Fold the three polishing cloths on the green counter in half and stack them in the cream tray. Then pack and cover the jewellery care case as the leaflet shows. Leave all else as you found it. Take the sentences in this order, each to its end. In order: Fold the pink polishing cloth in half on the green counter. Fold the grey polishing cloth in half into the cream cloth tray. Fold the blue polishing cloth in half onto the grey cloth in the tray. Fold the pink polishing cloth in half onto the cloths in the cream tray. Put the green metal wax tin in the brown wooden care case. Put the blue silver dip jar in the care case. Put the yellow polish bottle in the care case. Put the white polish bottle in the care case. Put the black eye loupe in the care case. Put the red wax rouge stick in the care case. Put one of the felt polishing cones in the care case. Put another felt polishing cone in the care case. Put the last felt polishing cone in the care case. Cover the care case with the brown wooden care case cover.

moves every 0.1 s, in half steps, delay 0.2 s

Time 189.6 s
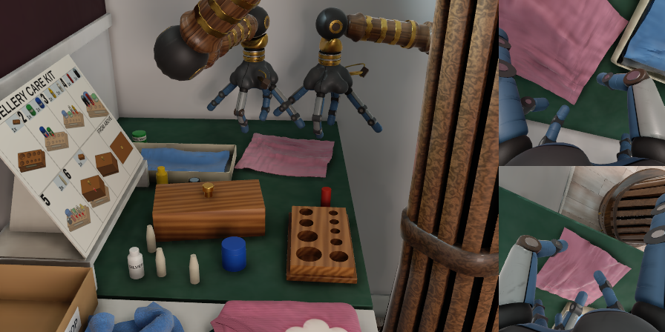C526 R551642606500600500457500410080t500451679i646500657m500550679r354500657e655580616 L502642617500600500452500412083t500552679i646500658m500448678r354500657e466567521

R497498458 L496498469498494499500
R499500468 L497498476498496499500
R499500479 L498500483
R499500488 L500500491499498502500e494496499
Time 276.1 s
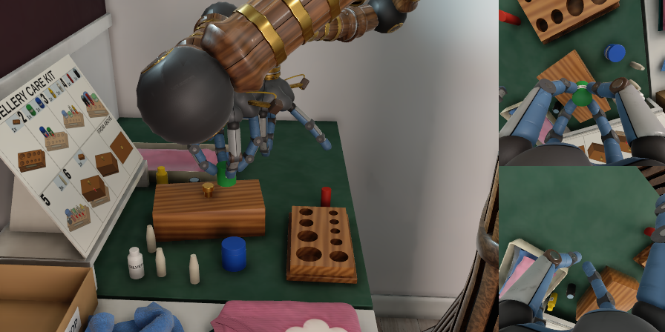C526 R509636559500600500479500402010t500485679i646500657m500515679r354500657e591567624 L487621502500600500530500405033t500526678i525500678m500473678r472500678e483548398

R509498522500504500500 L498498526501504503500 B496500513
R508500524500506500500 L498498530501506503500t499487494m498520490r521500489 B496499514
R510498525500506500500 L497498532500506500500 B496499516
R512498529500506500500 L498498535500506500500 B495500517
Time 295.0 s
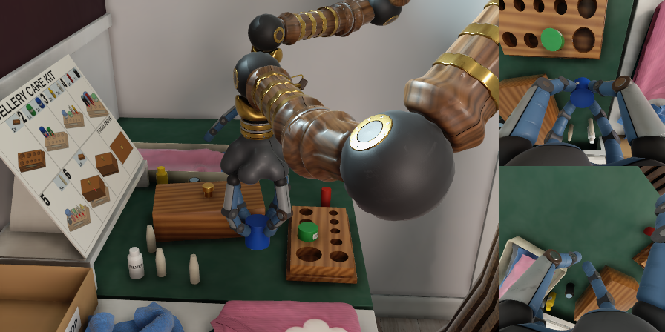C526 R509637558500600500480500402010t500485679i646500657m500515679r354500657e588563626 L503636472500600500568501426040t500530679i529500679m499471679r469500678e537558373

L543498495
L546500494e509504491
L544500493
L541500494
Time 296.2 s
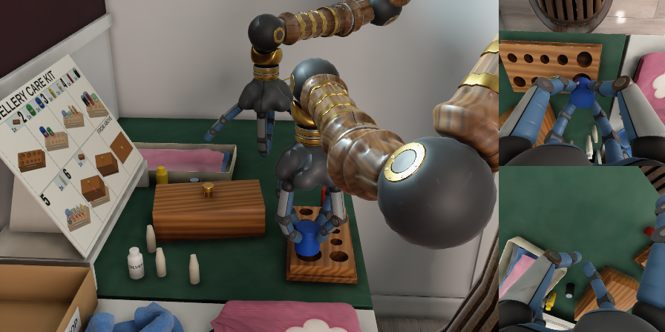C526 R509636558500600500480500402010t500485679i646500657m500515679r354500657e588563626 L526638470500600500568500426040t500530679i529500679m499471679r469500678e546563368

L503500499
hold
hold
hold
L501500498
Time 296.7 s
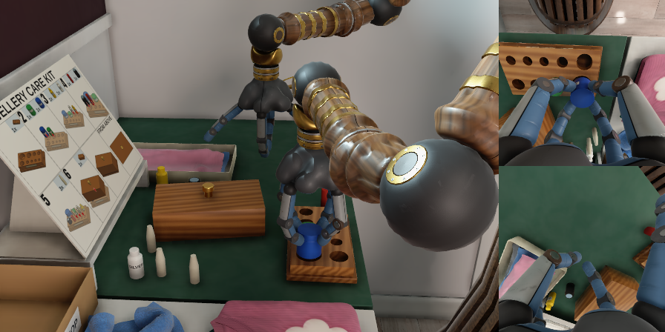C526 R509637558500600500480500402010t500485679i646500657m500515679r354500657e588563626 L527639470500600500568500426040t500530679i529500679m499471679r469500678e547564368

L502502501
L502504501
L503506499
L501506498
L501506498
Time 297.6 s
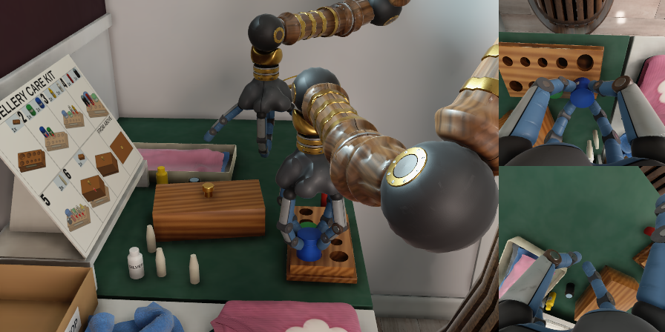C526 R509637558500600500480500402010t500485679i646500657m500515679r354500657e588563626 L527642470500600500567499426040t500530679i529500679m499471679r469500678e547564368

L501506498
L501506498
L503506499
L503506499
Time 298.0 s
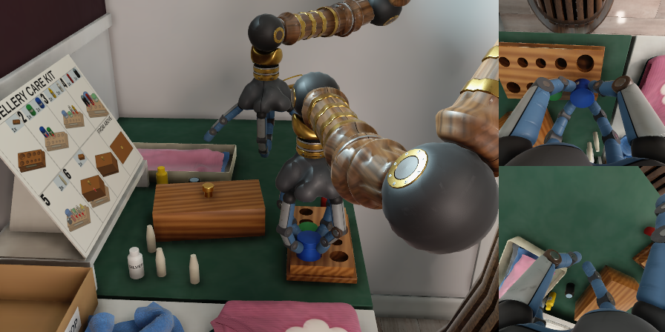C526 R509637558500600500480500402010t500485679i646500657m500515679r354500657e588563626 L527644470500600500567500426040t500530679i529500679m500470679r469500678e547565368

L501506498
L501506498
L503504499
L503498499
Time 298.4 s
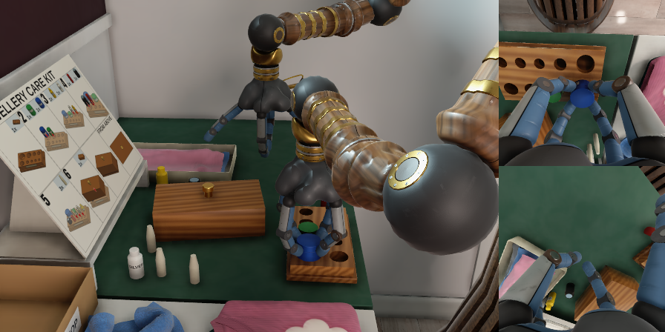C526 R509637558500600500480500402010t500485679i646500657m500515679r354500657e588563626 L527646470500600500568500426040t500530679i529500679m500471679r469500678e548565369

hold
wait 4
Lt500489495i485501493m501514494r514500494
Lt500497499i496500499m500504499r504500499
Lt500501500i501500500m500499500r499500500
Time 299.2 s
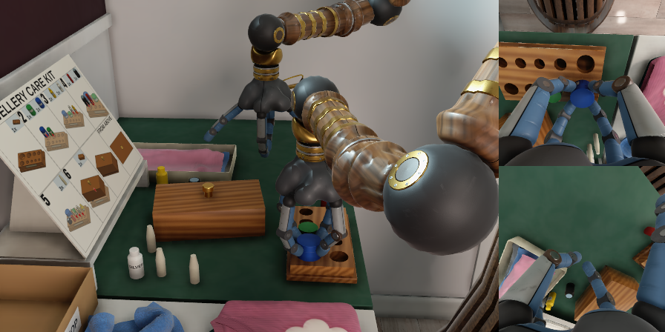C526 R509637558500600500480500402010t500485679i646500657m500515679r354500657e588563626 L527646470500600500568500426040t500530679i530500679m500470679r469500678e548565369

Lt500501500i501500500m500499500r499500500
Lt500502499i502500499m500498499r498500499
Lt500502499i502500499m500498499r498500499
Lt500506500i507500500m500493500r494500500
Li507500500
hold
Li502500500
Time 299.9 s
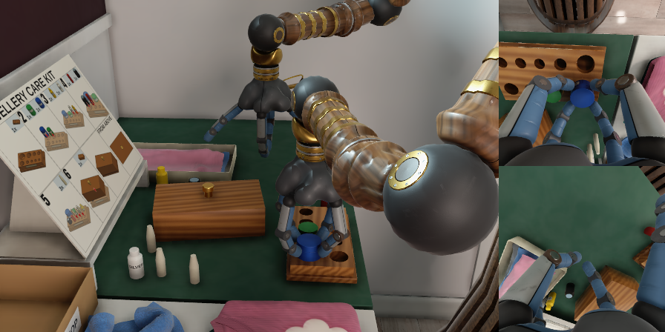C526 R509637558500600500480500402010t500485679i646500657m500515679r354500657e588563626 L527646470500600500568500426052t500536679i535500679m499465679r464500678e548565369

hold
hold
R500494500500502500500 L502490496
R498490499 L502480496
R494482499500506500500 L503464499
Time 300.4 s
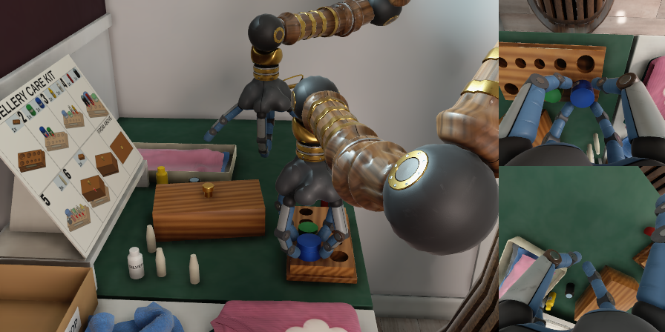C526 R509637558500600500480500402010t500485679i646500657m500515679r354500657e588563626 L527646470500600500568500426057t500539679i539500679m499461679r461500679e548565369

R491474500500508500500 L500454500
R488470501500510500500 L492460498
R484472501500512500500 L479472498
R482480500500512500500 L460480495
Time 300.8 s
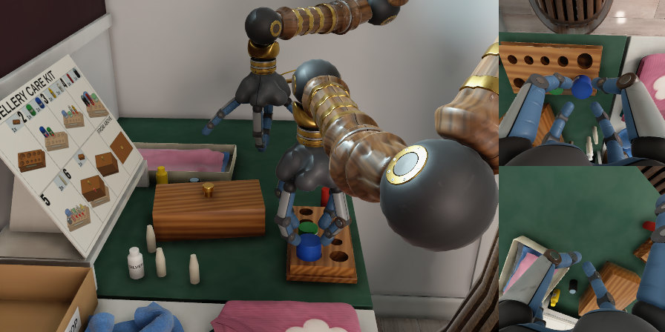C526 R507632558500600500475500403010t500485679i646500657m500515679r354500657e587562626 L527637470500600500568500426057t500539679i539500679m499461679r461500679e547564368

R482488500500512500500 L438484493
R482492500500514500500 L423486492502500501500
R480492499502514501500 L417488491e471476508
R480492499502512501500 L416492493e468474510
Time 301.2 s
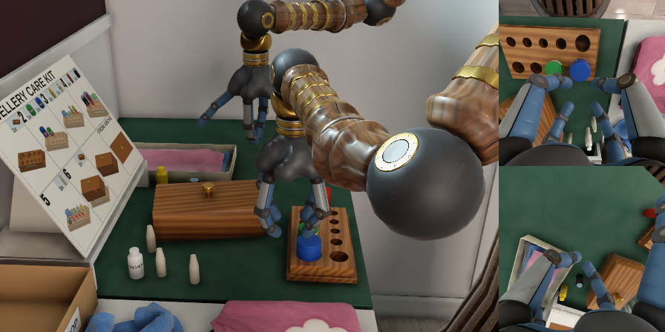C526 R502628559501600500466500406010t500485679i646500657m500515679r354500657e584563624 L516633469500600500567500426057t500539679i539500679m499461679r461500679e543561368

R479492498500512500500 L418494494
R479492498499512502500 L423496492
R479494496499512502500 L431498494
R479494496500512500500 L435498496501500503500
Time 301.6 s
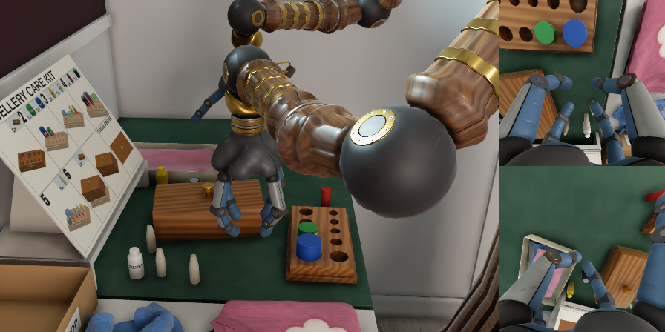C526 R497627559501600500456500410010t500485679i646500657m500515679r354500657e580563622 L497632467500600500568500426057t500539679i539500679m499461679r461500679e537556370

R478494495502512501500 L433498495500500504500
R476496494502514501500 L434498493501500507500e476480517
R475496496500514500500 L433500495501500507500
R475496496499512502500 L433500495501500507500
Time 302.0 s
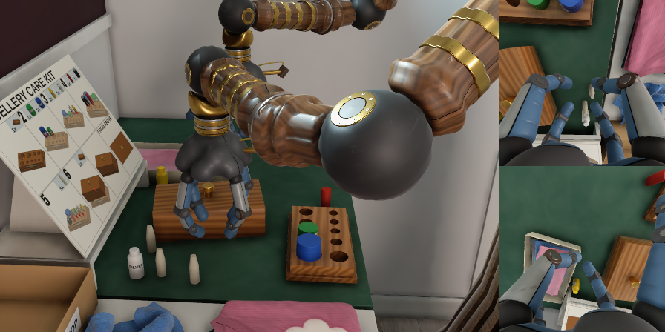C526 R492626558500600500448500415010t500485679i646500657m500515679r354500657e576564620 L482632466499600500567501426057t500539679i539500679m499461679r461500679e532553374

R475496496501512503500 L433500495501500507500
R474496493502512501500 L433498495501500507500
R472496492500512500500 L437500497501500507500e477486522
R475496492499512502500 L441502497501500507500e480486521
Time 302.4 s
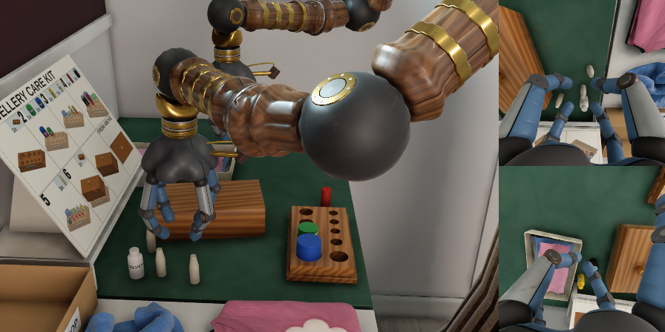C526 R486626557500600500440500420010t500485679i646500657m500515679r354500657e572564617 L466632465495600500567503426057t500539679i539500679m499461679r461500679e527550378

R479498493499510502500 L451502495501500507500e485490519
R487498495500506500500 L465500498501500507500
R492498498502504501500 L480498499
L492498498
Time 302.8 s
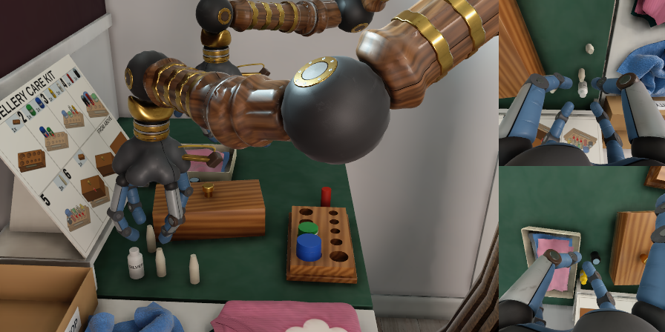C526 R481626556500600500434500425010t500485679i646500657m500515679r354500657e567564614 L454633465492600501567506426057t500539679i539500679m499461679r461500679e523547382

hold
hold
hold
hold
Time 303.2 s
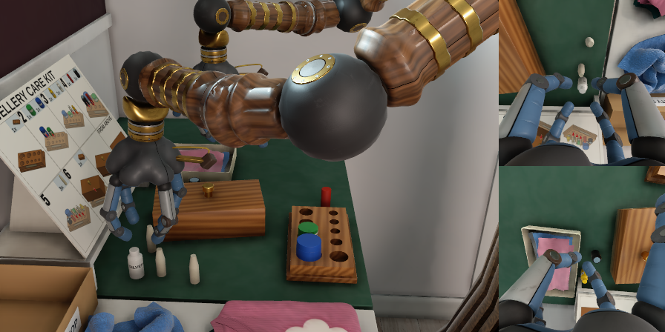C526 R479626556500600500432501426010t500485679i646500657m500515679r354500657e566564613 L451633465490599501567507426057t500539679i539500679m499461679r461500679e523546383

R502498496
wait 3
Rt500495502i499500502m500505502r502500502
Rt500472508i490500508m500528508r510500508
Rt500442509i477500516m500558509r522500516
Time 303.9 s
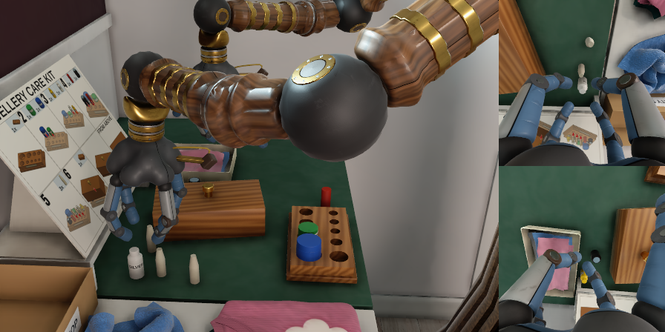C526 R479626556500600500433500426010t500485679i646500657m500515679r354500657e566564613 L451633465490599501567507426057t500539679i539500679m499461679r461500679e523546383

Rt500426501i469500518m500574502r531500518
Rt500437494i474500514m500567494r527500514
Rt500461492m500543491
Rt500481494i493500503m500523493
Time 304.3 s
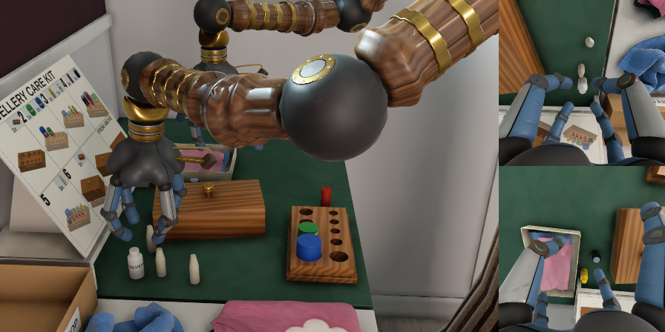C526 R479626556500600500433500426114t500431688i626500671m500565689r373500671e566564613 L451633465490599501567507426057t500539679i539500679m499461679r461500679e523546383

Rt500491497
Rt500495498
hold
R501498498t500510500i496500500m500497499r505500500 Lt500496500i496500500m501505500r504500500
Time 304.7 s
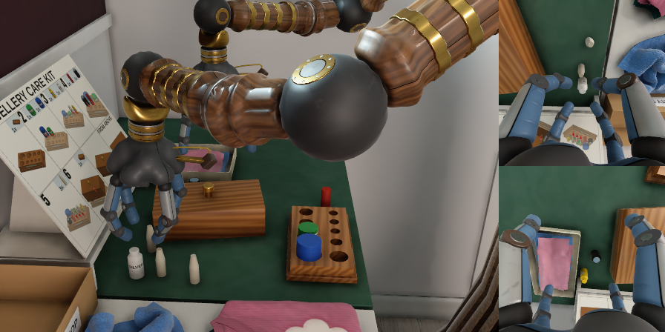C526 R479626556500600500433500426195t500391679i610500679m500608680r390500678e566564613 L451633465490599501567507426057t500539679i539500679m499461679r461500679e523546383

Rt500514500i490500500m500491499r511500500 Lt500495500i495500500r505500500
R499498497t500512500i488500500m500489499r513500500 Lt500495500m500506500
R495500497499502502500t500508500i489500500m500489500r512500500 L501500498t500495500i495500500m500505500r505500500
R492500498t500505500i489500500m500488500r512500500 Lt500498499i497500499m500504498r503500499
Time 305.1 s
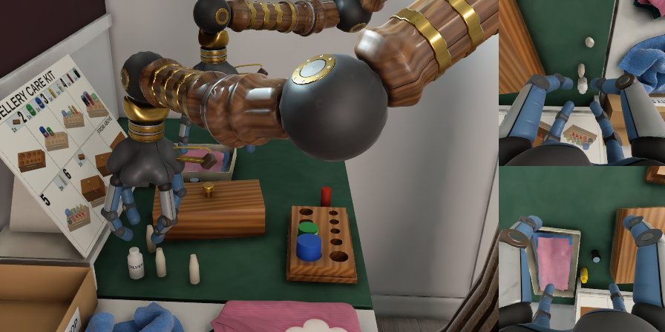C526 R479626556500600500433500426193t500394679i607500679m500607679r393500679e566564613 L451633465490599501567507426053t500537679i537500679m500463679r463500679e523546383

R492502498t500505500i489500500m500487500r512500500 L500502500t500499500i499500500m500501500r501500500
R489502499t500505500i489500500m500488500r512500500 L498502499t500498499i497500499m500503499r503500499
R488500498501502503500t500507500i489500500m500488500r512500500 Lt500493497i490500496m500510496r510500496
R488500496t500508500i488500500m500488500r512500500 L499500497501500498500t500500501i501500500m500500501r499500500
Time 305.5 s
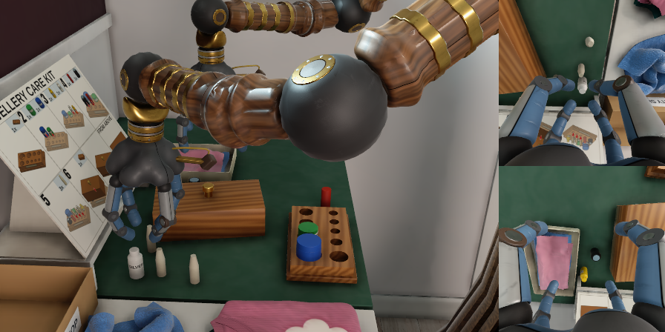C526 R477626555500600500432500427163t500407679i591500679m500589679r411500679e565564612 L451633465490599501567507426042t500532678i532500678m500469678r468500678e523547383

R490502497499502502500t500508500i488500500m500488500r512500500 Lt500499500i499500500m500502500r501500500
R490502497499502502500t500509500i488500500m500488500r512500500 L500502500t500503502i504500503m500495503r496500503
R490502497t500509500i488500500m500488500r512500500 L500502500498500499500m500497501
R490502497t500509500i488500500m500488500r512500500 L498502499r499500501
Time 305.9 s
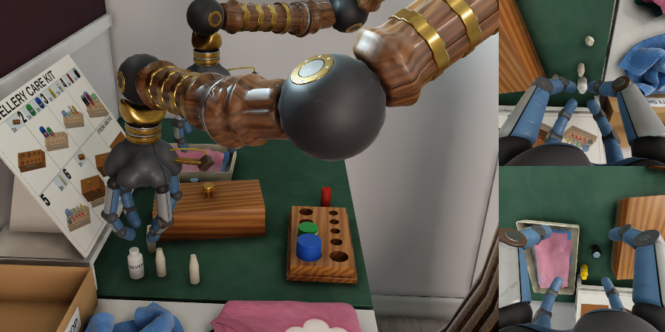C526 R474627555499600500431499427143t500415679i579500679m500577679r424500679e563564611 L450634465491600501567507426035t500529678i528500677m500473677r472500677e523547384

R489502499501502503500t500509500i488500500m500488500r512500500
R490502497t500510500i488500500m500488500r512500500 L499500497
R490500497t500512500i488500500m500488500r512500500 L499500497501500498500
R490500497499502502500t500512500i488500500m500488500r512500500 L501502498
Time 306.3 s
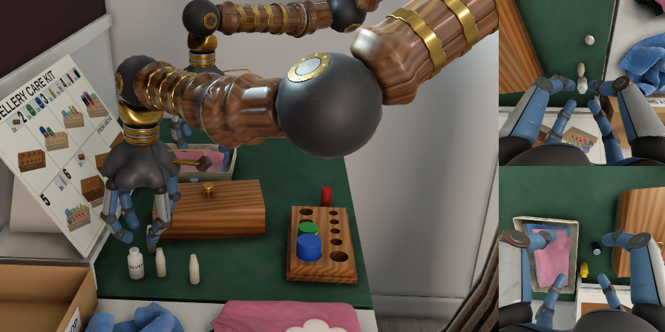C526 R471628555498600500430498428114t500427679i563500679m500561679r439500679e562564610 L450635465491600500567506426040t500530679i531500679m500470679r469500679e522547385

R490502497t500512500i487500500m500488500r512500500 L501502498
R490504497t500513500i487500500m500488500r512500500 L500500500
R488502496501500503500t500513500i487500500m500488500r512500500 L498500499
R488502496t500513500i487500500m500488500r512500500 L499502497499500497500
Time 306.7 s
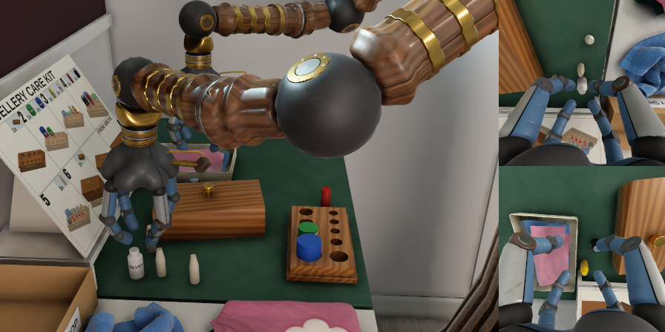C526 R469628554497600500429498429089t500440679i550500679m500549679r452500679e560563609 L449635465492600501567506426041t500530679i531500679m500470679r469500679e522547386

R490502497501502503500t500513500i487500500m500488500r512500500
R491502500t500513500i487500500m500487500r512500500 L500500500
R491502500t500513500i493500500m500494500r506500500 L498500499
R490502497499500502500t500513499i494500499m500494499r505500499e486492497 L498500499
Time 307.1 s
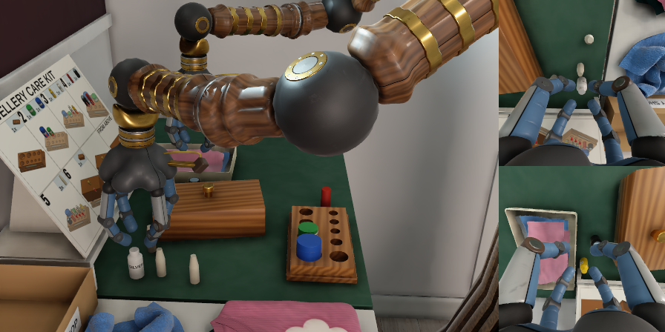C526 R466629554496600500429497429059t500456679i535500679m500535679r466500679e559563607 L449636464494600500567505426041t500530679i531500679m500470679r469500679e521547387

R488502496499502502500t500503499i493500498m500494498r506500498 L500500500
R490504497t500501500i498500500m500499500r501500500 L500502500501500498500
R490504497501500503500t500502500i499500500m500499500r500501500
R490502497t500509497i491500495m500491496r508500496 L499502497
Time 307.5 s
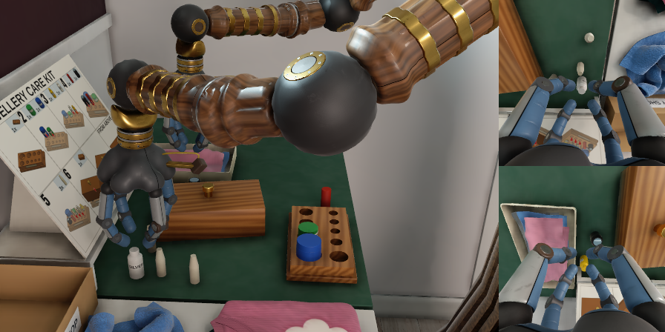C526 R463630554495600500428496430032t500473679i524500679m500524679r476500679e557562607 L448636465494600500567504426041t500530679i531500679m500470679r469500679e521547387

R492502498t500503500i501500500m500500501r500500501
R492504498499502502500t500502499i497500499m500497499r503500499 L498500499
R490504497t500506497i492500496m500491495r510500495 L498500499498500499500
R490502497t500500501i504500501m500503501r497500501 L500502500
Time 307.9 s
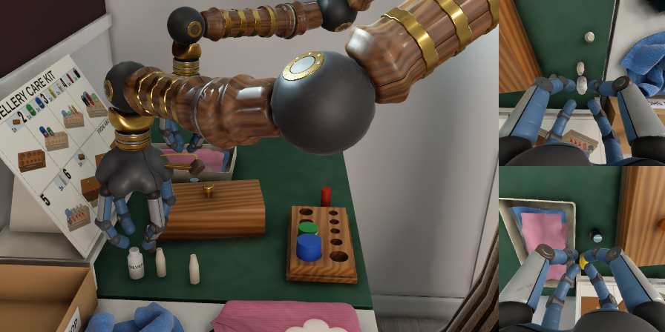C526 R460632553494600500428496430022t500477677i518500676m500519677r480500677e555562606 L448637465495600501567504426041t500530679i531500679m500470679r469500679e521547388

R489502499501500503500i506500502 L501502498501500498500
R489504499 L501502498
R490504497501502503500 L501500498
R490504497 L500500500
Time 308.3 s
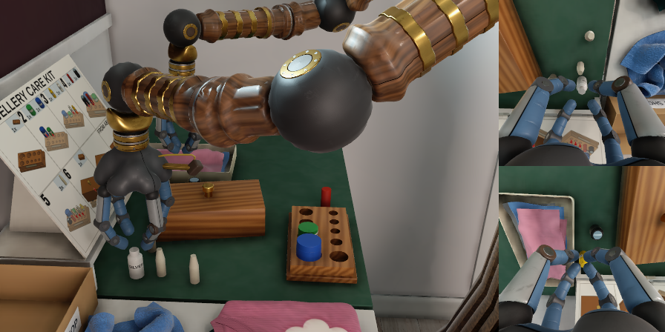C526 R457633553493600500428495431023t500478678i520500677m500520677r480500677e554562605 L447638465496600500567503426041t500530679i531500679m500470679r469500679e520547389

R492504498 L498500499
R490504497499500502500 L500502500499500497500
R490504497 L500502500
R492504498501502503500
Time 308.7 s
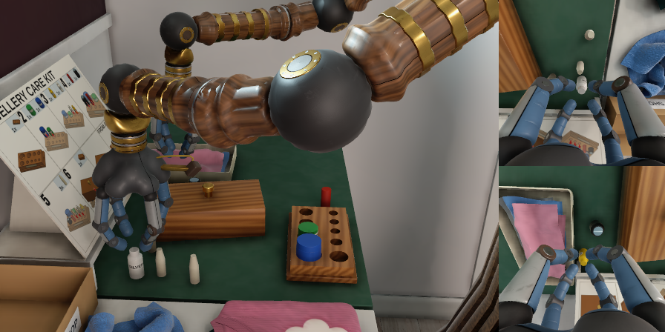C526 R455634553492600500427494432027t500476679i524500678m500523679r476500679e552562603 L446638464496600500567503426041t500530679i531500679m500470679r469500679e520547390

R492504498 L499500497
R491504495499500502500 L499500497
R490504497499500502500 L499502497
R489504499 L500502500501500498500
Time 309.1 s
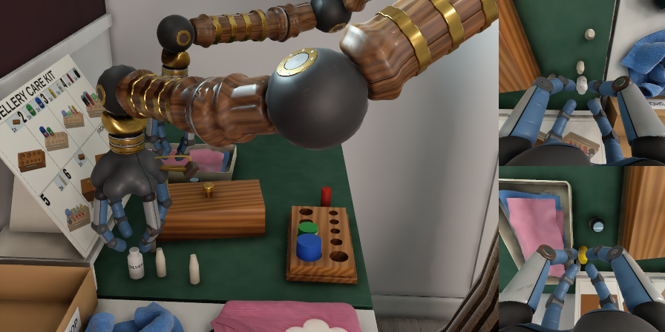C526 R452635553491600500427493432027t500476679i524500678m500523679r476500679e551562602 L446639465497600500567502426041t500530679i531500679m500470679r469500679e520547391

R490504497501500503500 L500502500
R492504498
R492504498 L501500498
R490504497501502503500 L498500499
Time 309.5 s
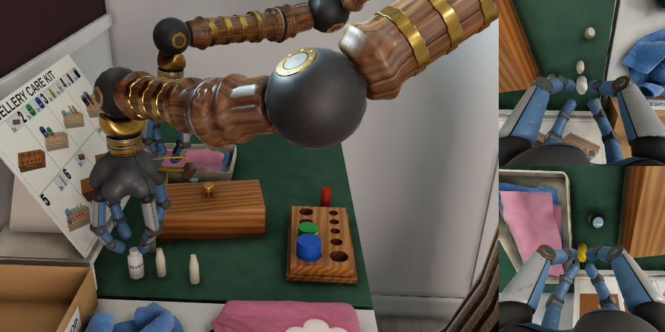C526 R449637552490599500427493432027t500476679i524500678m500523679r476500679e550561600 L445640465498600500567501426041t500530679i531500679m500470679r469500679e519547392

R490506497 L498502499499500497500
R492506498499500502500
R493504501499500502500 L500500500
R496502500
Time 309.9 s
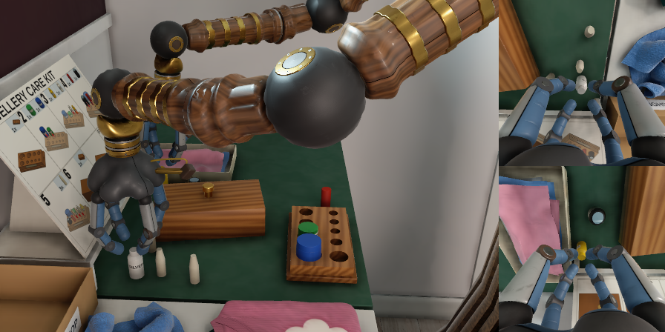C526 R447638552489599500426492433027t500476679i524500678m500523679r476500679e548561599 L445640464499600500567501426041t500530679i531500679m500470679r469500679e519547393

R496500498
R499500497
L501500498
hold
